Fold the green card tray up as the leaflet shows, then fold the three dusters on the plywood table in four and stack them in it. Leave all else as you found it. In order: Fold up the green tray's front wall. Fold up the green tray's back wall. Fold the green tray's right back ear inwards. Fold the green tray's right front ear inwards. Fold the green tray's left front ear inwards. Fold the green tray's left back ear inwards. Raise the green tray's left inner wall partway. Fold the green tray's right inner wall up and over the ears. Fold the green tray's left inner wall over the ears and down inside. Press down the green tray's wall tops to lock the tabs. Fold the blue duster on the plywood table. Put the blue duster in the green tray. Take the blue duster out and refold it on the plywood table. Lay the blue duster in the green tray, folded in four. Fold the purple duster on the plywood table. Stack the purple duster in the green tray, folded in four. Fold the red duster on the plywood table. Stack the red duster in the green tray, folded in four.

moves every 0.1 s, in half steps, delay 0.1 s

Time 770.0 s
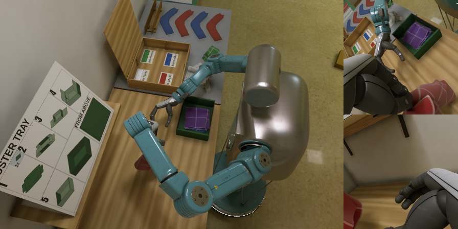C558 R485768402485547413401500517045t515517624i521577625m504577626e560764496 L478728358491596472472471408000t516458623i522452625m506457623e515692295

L508496503490530504500
L508496503492530506500
L508498503492530506500
L508498503492530506500
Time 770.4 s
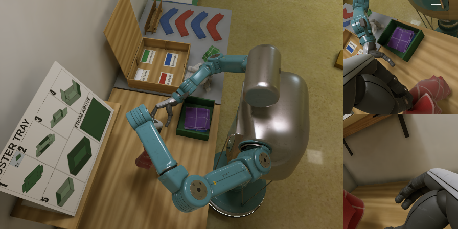C558 R485768402485547413401500517045t515517624i521577625m504577626e560764496 L480727359480593469454463419000t516458623i522452625m506457623e514690299

L508498503493530507500
L508496503493530507500
L510496501493530507500
L510496501492532506500e501490507
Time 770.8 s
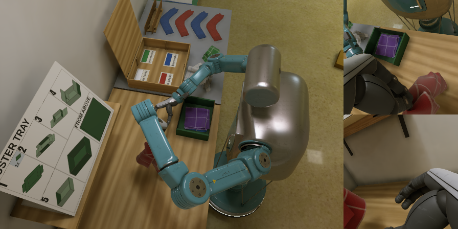C558 R485768402485547413401500517045t515517624i521577625m504577626e560764496 L481726359469590470440457433000t516458623i522452625m506457623e513689301

L507498501492532506500e501490507
L507498501492530509500
L507498501492530509500
L508498500493530507500
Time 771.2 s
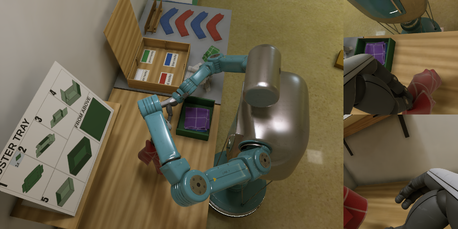C558 R485768402485547413401500517045t515517624i521577625m504577626e560764496 L482726359457586473429449451000t516458623i522452625m506457623e513687302

L507498501494530506500
L507498499496530504500
L507498499499532504500
L506498497500532506500e506498492
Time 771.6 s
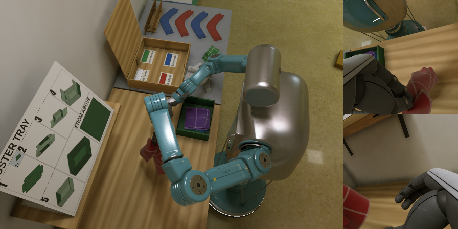C558 R485768402485547413401500517045t515517624i521577625m504577626e560764496 L483725360449584479423445468000t516458623i522452625m506457623e513687303

L504498499500532506500
L506498500499532504500
L504500499499530504500
L506500497500530506500
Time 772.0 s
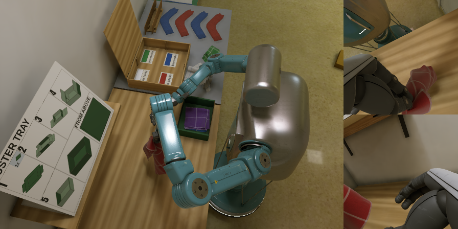C558 R485768402485547413401500517045t515517624i521577625m504577626e560764496 L485725360442581493419442489000t516458623i522452625m506457623e514688301

L506498497500532506500
L506498497500532506500
L503498497499532504500e507502487
L503498497500532503500
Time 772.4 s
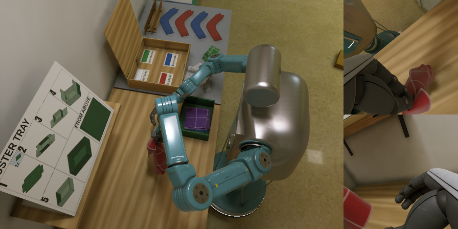C558 R485768402485547413401500517045t515517624i521577625m504577626e560764496 L485725360439579505421439506000t516458623i522452625m506457623e515689298

L504500499501532504500
L503500497500530506500
L501500499500518503500
hold
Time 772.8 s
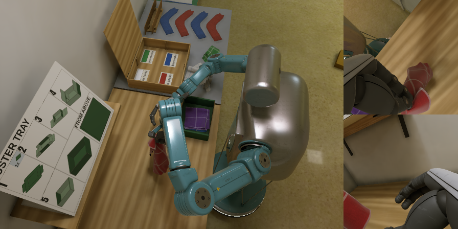C558 R485768402485547413401500517045t515517624i521577625m504577626e560764496 L486724360439577521427436525000t516458623i522452625m506457623e516690296

hold
hold
hold
hold
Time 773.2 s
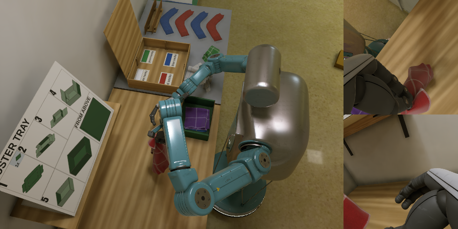C558 R485768402485547413401500517045t515517624i521577625m504577626e560764496 L486724360440577521427436525000t516458623i522452625m506457623e516691295

hold
hold
hold
hold
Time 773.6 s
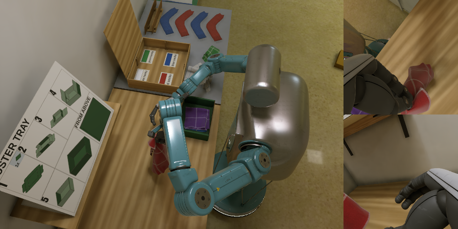C558 R485768402485547413401500517045t515517624i521577625m504577626e560764496 L486724360440577521427436525000t516458623i522452625m506457623e516691295

hold
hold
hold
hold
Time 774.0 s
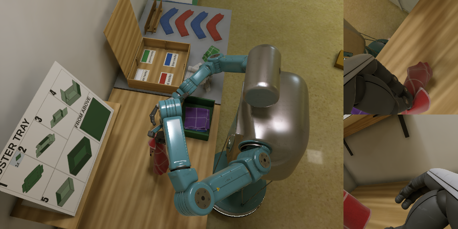C558 R485768402485547413401500517045t515517624i521577625m504577626e560764496 L486724360440577521427436525000t516458623i522452625m506457623e516691295

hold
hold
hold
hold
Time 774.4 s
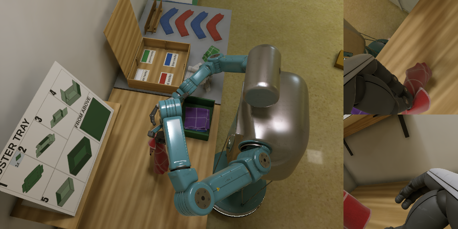C558 R485768402485547413401500517045t515517624i521577625m504577626e560764496 L486724360440577521427436525000t516458623i522452625m506457623e516691295

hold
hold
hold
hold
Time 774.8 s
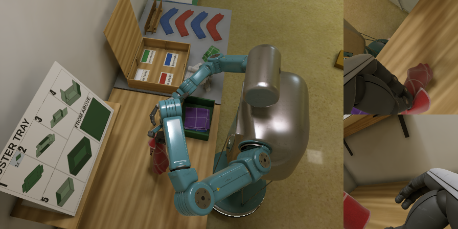C558 R485768402485547413401500517045t515517624i521577625m504577626e560764496 L486724360440577521427436525000t516458623i522452625m506457623e516691295

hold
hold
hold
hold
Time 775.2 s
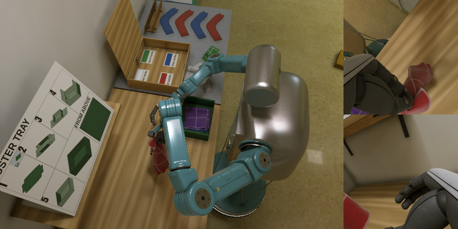C558 R485768402485547413401500517045t515517624i521577625m504577626e560764496 L486724360440577521427436525000t516458623i522452625m506457623e516691295

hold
R514492489496496501500t500504500i500497500m500497500
R527486479492492503500i500498500m500499500
R531484472490490501500t501513498i500493499m500496499e504504499
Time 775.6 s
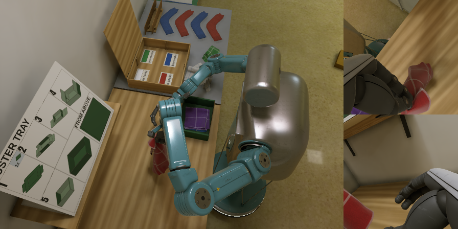C558 R487767401487545412401500515042t515519624i521576625m504576626e561764496 L486724360440577521427436525000t516458623i522452625m506457623e516691295

R527484470489492500500t500502500i500497500m500497500e499504496
R523484469489492500500t500507499i500495499m500496499e497506492
R520486469492492500500t499496500i500500501m500499500
R515484465493492501500t500497500
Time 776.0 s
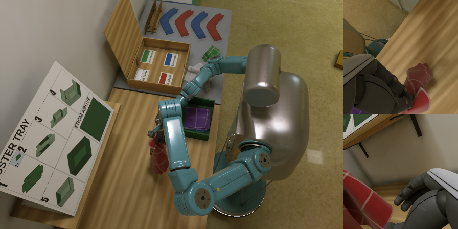C558 R492764395491539408400500509032t516525624i521571625m504572625e561766495 L486724360440577521427436525000t516458623i522452625m506457623e516691295

R513486462493494501500
R510488459494494500500t500498501
R507486459494494500500
R504486456494494500500
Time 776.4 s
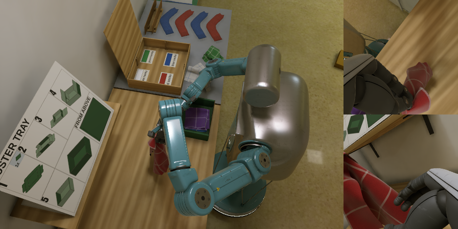C558 R495760386496534406400500504035t515522624i521572626m504572625e559768490 L486724360440577521427436525000t516458623i522452625m506457623e516691295

R500488458494496500500
R499492473
R499498490
R500500500500498500500
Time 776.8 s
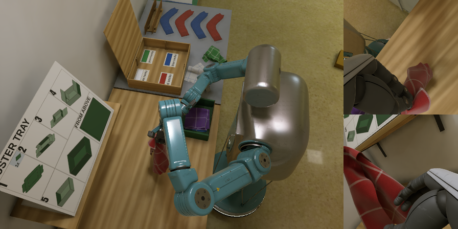C558 R495758379499531405400500501036t515522625i521572626m504572625e555769483 L486724360440577521427436525000t516458623i522452625m506457623e516691295

R500500500
R500500500500500500500
R500500500
hold
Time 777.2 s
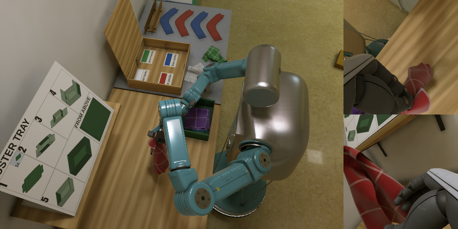C558 R495758379499531405400500501036t515522625i521572626m504572625e555769483 L486724360440577521427436525000t516458623i522452625m506457623e516691295

R499502496t500502499i500498499
R497508489t500506499i500495499m500499500
R499512482t500503500i500498500m500498500
R497512480t500502500i500498500m500499500
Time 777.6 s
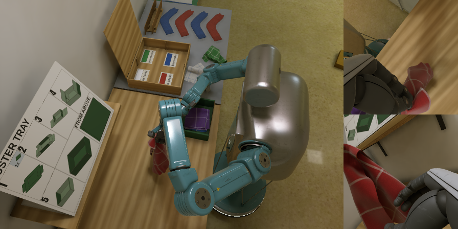C558 R495759377499531405400500501031t515525624i521569625m504572625e555770482 L486724360440577521427436525000t516458623i522452625m506457623e516691295

R497512480t501508498i500494499m500497499
R499512479t500501500i500499500m499500500
R499510479t500498500i500502500m500498500e494504483
R499508479t499495501m500499501
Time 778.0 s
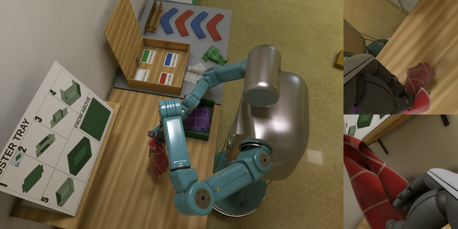C558 R495761373499531405400500501024t516529623i521566625m504570625e555772478 L486724360440577521427436525000t516458623i522452625m506457623e516691295

R500508480
R501508479
R500508477
R500508477
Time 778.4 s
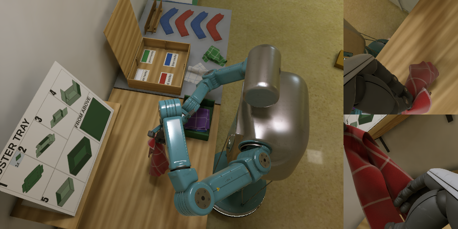C558 R494763368499531405400500501029t515525624i521569625m504569625e554773474 L486724360440577521427436525000t516458623i522452625m506457623e516691295

R500506483
R501504493
hold
R500500500
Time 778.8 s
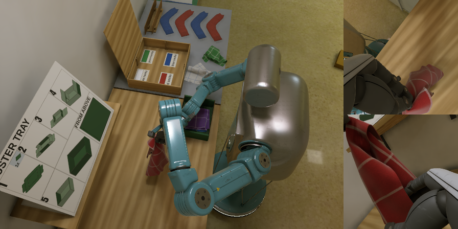C558 R495764365499531405400500501029t515525624i521569625m504569625e554774471 L486724360440577521427436525000t516458623i522452625m506457623e516691295

hold
hold
hold
hold
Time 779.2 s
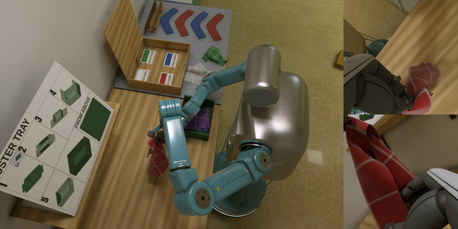C558 R494764365499531405400500501029t515525624i521569625m504569625e554774471 L486724360440577521427436525000t516458623i522452625m506457623e516691295

hold
hold
hold
hold
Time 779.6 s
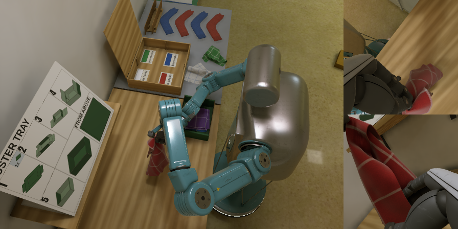C558 R494764365499531405400500501029t515525624i521569625m504569625e554774471 L486724360440577521427436525000t516458623i522452625m506457623e516691295

hold
hold
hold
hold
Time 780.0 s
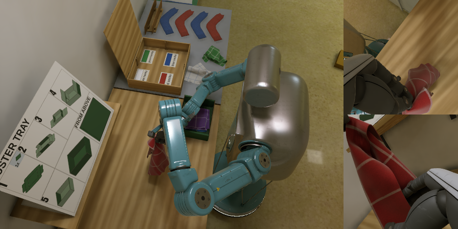C558 R494764365499531405400500501029t515525624i521569625m504569625e554774471 L486724360440577521427436525000t516458623i522452625m506457623e516691295

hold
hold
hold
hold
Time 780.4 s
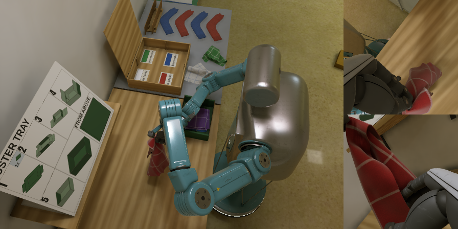C558 R494764365499531405400500501029t515525624i521569625m504569625e554774471 L486724360440577521427436525000t516458623i522452625m506457623e516691295

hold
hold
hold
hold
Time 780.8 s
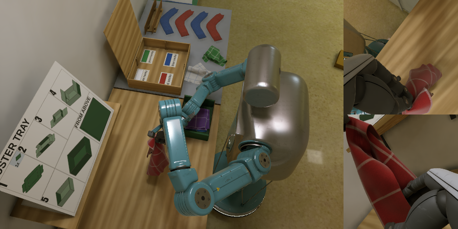C558 R494764365499531405400500501029t515525624i521569625m504569625e554774471 L486724360440577521427436525000t516458623i522452625m506457623e516691295

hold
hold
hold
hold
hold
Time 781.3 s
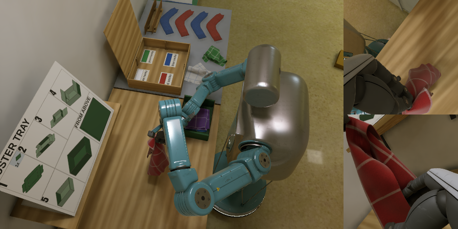C558 R494764365499531405400500501029t515525624i521569625m504569625e554774471 L486724360440577521427436525000t516458623i522452625m506457623e516691295

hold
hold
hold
Rt500505500i500496500m500495500
R497502500
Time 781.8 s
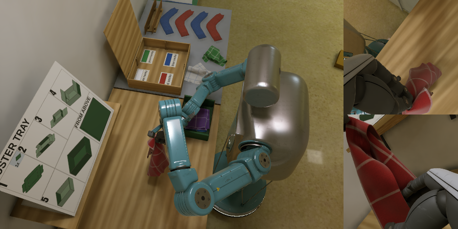C558 R494764365499531405400500501029t515525624i521569625m504569625e554774471 L486724360440577521427436525000t516458623i522452625m506457623e516691295

R496502499i500496500m500494500
R496500499t500504500i500496500m500494500
R496500499i500496500m500494500
R494502500t500503500i500496500m500494499
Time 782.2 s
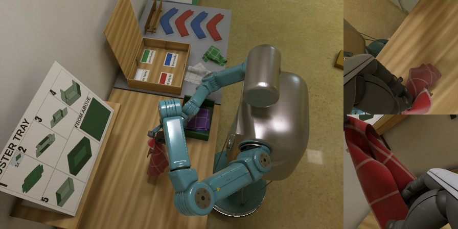C558 R494764365499531405400500501018t515530624i521564625m504562626e553774471 L486724360440577521427436525000t516458623i522452625m506457623e516691295

R494502500t500503500i500496500m500494499
Rt500504500i500496500m500495500
R497502500t500504500i500496500m500496500
R496502499t500504500i500495500m500496500
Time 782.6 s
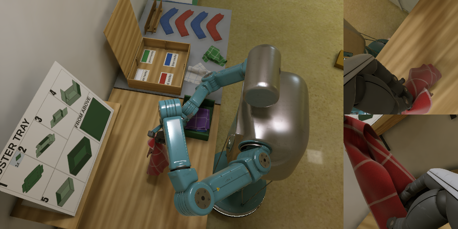C558 R493765365499531405400500501009t515534624i521559625m504555625e553773471 L486724360440577521427436525000t516458623i522452625m506457623e516691295

Rt500504500i500495500m500495500
Rt500504500i500495500m500495500
Rt500504500i500495500m500495500
Rt500504500i500495500
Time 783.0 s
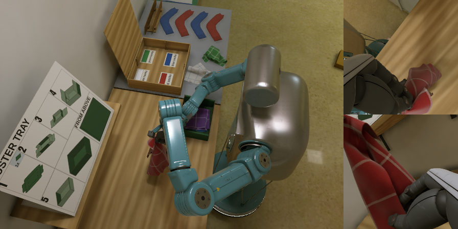C558 R492765365499531405400500501000t516538624i521554625m504550625e553773470 L486724360440577521427436525000t516458623i522452625m506457623e516691295

Rt499505500i500494499
Rt500507499
Rt500508498i499494498m500497499
Rt501519493i498487495m501493497
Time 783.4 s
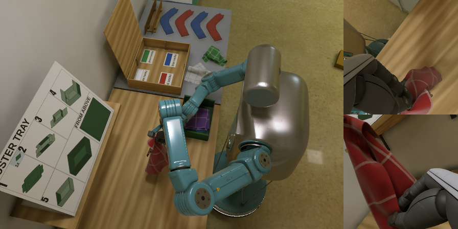C558 R492765365499531405400500501000t515538626i522551626m504548626e553773470 L486724360440577521427436525000t516458623i522452625m506457623e516691295

Rt503528487i497480491m501490494
Rt503531485i497479490m501489494
hold
hold
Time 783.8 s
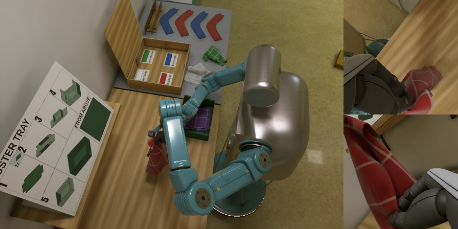C558 R492765365499530405400500501000t515539625i521549625m504545625e553773470 L486724360440577521427436525000t516458623i522452625m506457623e516691295

Rm500490494
hold
hold
hold
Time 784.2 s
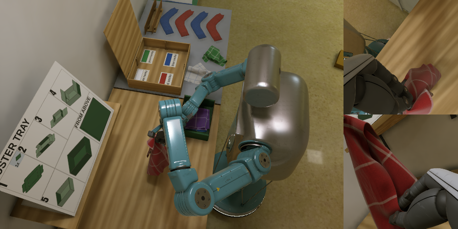C558 R492765365499531405400500501000t515541625i521550625m504547626e553773470 L486724360440577521427436525000t516458623i522452625m506457623e516691295

R500500500i497480490
hold
hold
hold
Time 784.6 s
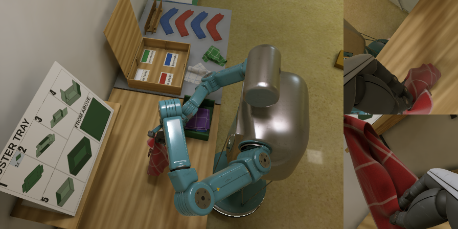C558 R492765365499531405400500501000t514542624i522549625m502547626e553773470 L486724360440577521427436525000t516458623i522452625m506457623e516691295

hold
hold
hold
hold
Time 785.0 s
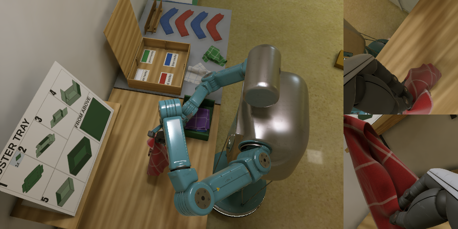C558 R492765365499531405400500501000t514542624i522549625m502547626e553773470 L486724360440577521427436525000t516458623i522452625m506457623e516691295

hold
hold
hold
hold
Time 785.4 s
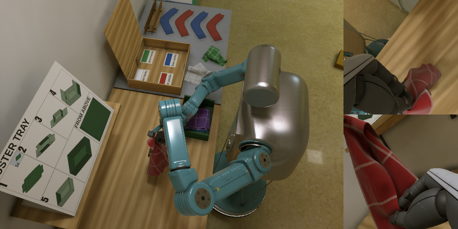C558 R492765365499531405400500501000t514542624i522549625m502547626e553773470 L486724360440577521427436525000t516458623i522452625m506457623e516691295

R499496507506500500500 L499502499499488499500
R499492513508502500500 L497504500499476496500
R497490517511502500500 L497504500500468494500
R497492517511502500500 L497506500500468494500e499492507
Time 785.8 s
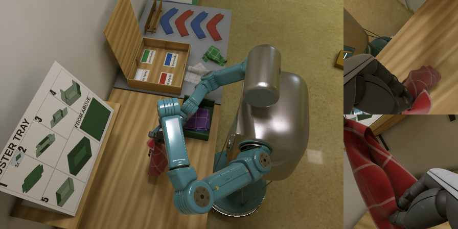C558 R492764367499535406400500502000t514542624i522549625m502546626e552772471 L486725360439578514424438517000t516458623i522452625m506457623e515690296

R497490514511502500500 L496506499500468494500
R497490514510502499500 L496506499500468494500
R496492516511502500500 L496506499500470494500
R496490516511502500500 L493504499500470494500
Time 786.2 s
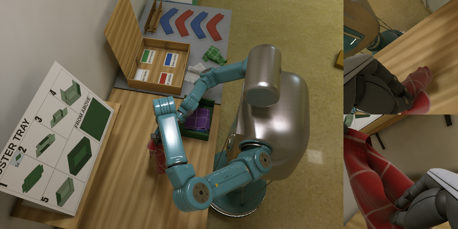C558 R491762370497542409400501503000t514542624i522550625m502547626e550768474 L485726359441581500419441498000t516458623i522452625m506457623e515689298

R497490514511502500500 L493504499500468494500
R496490513511502500500 L494506500501468496500
R494490511511502500500e482474510 L494506500501470496500e500494506
R494488511511502500500e482474510 L493506499500470494500
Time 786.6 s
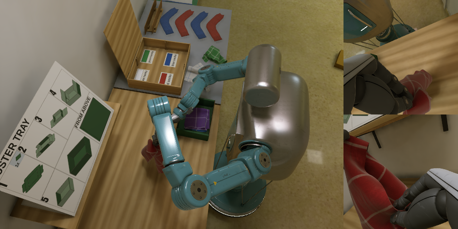C558 R491761373496549413400500505000t514542624i522549625m502547626e547765475 L484727358446583487420444479000t516458623i522452625m506457623e513689300

R496490513513502499500 L493504499503468494500
R496490513513502499500 L492504497506468494500
R494490511513502499500 L493504496507470493500
R494490511513502499500 L492506497507470493500
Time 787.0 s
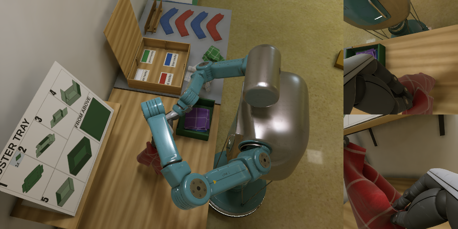C558 R489759376495557418400500506000t514543624i522550625m502547626e544760477 L482729357454586477424448460000t516458623i522452625m506457623e513689300

R494490511513502499500 L492506497507470493500
R493490510511502500500 L490506496507470493500
R493490510511502500500 L490504496507470493500
R493490510513504499500 L489504497507470493500e501502496
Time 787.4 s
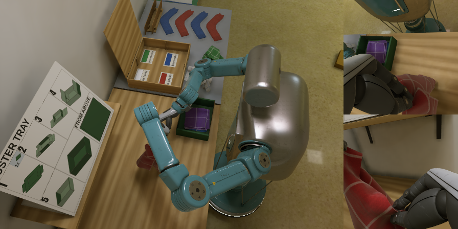C558 R488757379494564423400500508000t514543624i522550625m502547626e541755477 L481730357464589472433455441000t516458623i522452625m506457623e513691299

R493490510513504499500 L489506497507470493500e503500494
R494490508513502499500 L489506497506470494500
R494490508513502499500 L489506497506470494500
R493490510511502500500 L489504497507470493500
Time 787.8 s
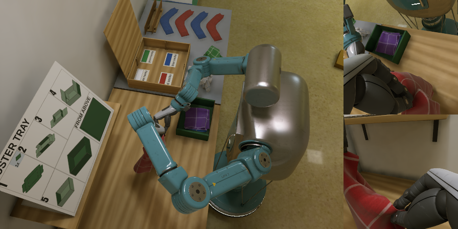C558 R487755381493571429401500510000t514543624i522550626m502547626e538750477 L479731356475592470445461426000t516458623i522452625m506457623e513691298

R493490510511502500500 L489504497507470493500
R494490508513502499500 L490504499508470494500
R493492507513502499500 L490506499508470497500
R493492507513502499500 L490506499508470500500
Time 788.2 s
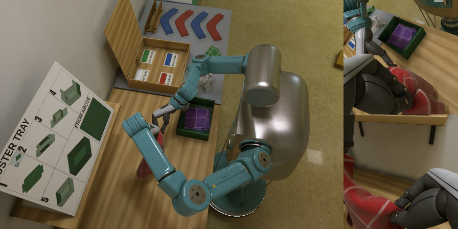C558 R485753383493577436401500512000t514543624i522550626m502547626e536746476 L477732356487595471462468413000t516458623i522452625m506457623e514693297

R494490508513502499500 L490506499508470500500
R494490508511502497500 L492504497508468500500e511502483
R494490506511502497500 L490504499508468500500e513498484
R494490506513502499500 L490504499508470500500
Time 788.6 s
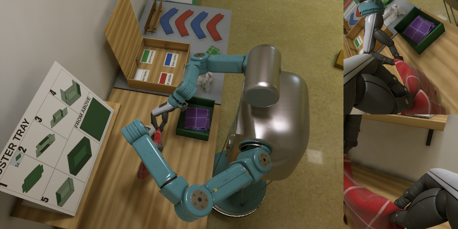C558 R484752385493582443401501513000t514544624i522550626m502547626e534741474 L475733355493596474483473405000t516458623i522452625m506457623e515695293

R494490506513502499500 L490506499508470500500
R494492506513504499500 L490506499510470501500
R492492506513504499500 L490506499510470501500
R493492504513502499500 L492506500508470500500
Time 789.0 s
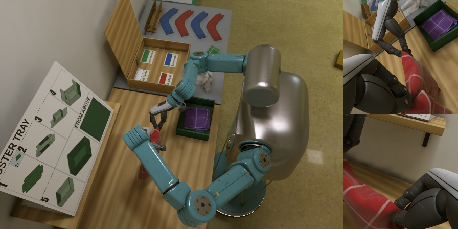C558 R483750387493587451401501515000t514544624i522550626m502548626e532736472 L473735355499598480504480402000t516458623i522452625m506457623e518696290

R494490506513502499500 L489506500508468500500
R493492507511502497500 L489506500508470500500
R493492507511502497500e494472492 L490506499508470500500
R492492506513502499500 L492506500510470501500
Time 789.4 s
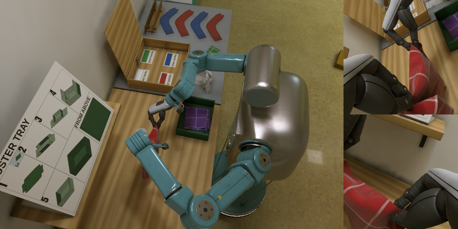C558 R481748388494591459401501517000t514544624i522550626m502548626e530732470 L471736356503599486526485405000t516458623i522452625m506457623e520697287

R493490507513502499500 L492504500510470501500
R493492507513502499500 L492506500508470500500
R492492506513502499500 L490506501507468499500e511494491
R492492506513504499500 L492506500506468500500
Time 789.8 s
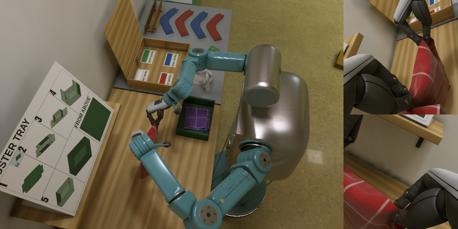C558 R480747390494594468402500518000t513544623i522550626m502548626e529727467 L470737356505600493547491412000t516458623i522452625m506457624e522699284

R493492507511504497500 L492504500506468500500
R492492506511502497500 L493506501506470500500
R492494506511502497500 L492506503507470501500
R492494506511504497500 L490506501507468501500
